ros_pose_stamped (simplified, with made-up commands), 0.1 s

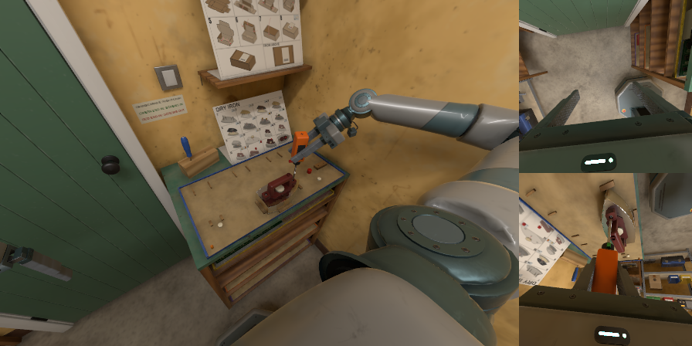R 465 -433 223, 36 62 -70, -86 50 0, 42. L 496 344 143, 0 0 -100, 0 -100 0, 128. Base. Head -34 44. Camera 122 -47 620, 59 -40 -70, -56 -83 0
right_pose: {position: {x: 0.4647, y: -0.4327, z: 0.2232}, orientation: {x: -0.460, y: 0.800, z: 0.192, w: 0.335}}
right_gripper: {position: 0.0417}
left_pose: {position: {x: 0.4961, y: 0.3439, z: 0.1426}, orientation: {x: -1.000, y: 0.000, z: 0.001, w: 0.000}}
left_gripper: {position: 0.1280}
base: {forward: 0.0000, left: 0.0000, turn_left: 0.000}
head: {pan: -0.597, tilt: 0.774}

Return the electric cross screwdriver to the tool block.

right_pose: {position: {x: 0.4650, y: -0.4329, z: 0.2130}, orientation: {x: -0.459, y: 0.800, z: 0.192, w: 0.336}}
right_gripper: {position: 0.0317}
left_pose: {position: {x: 0.4959, y: 0.3437, z: 0.1428}, orientation: {x: -1.000, y: 0.000, z: 0.001, w: 0.000}}
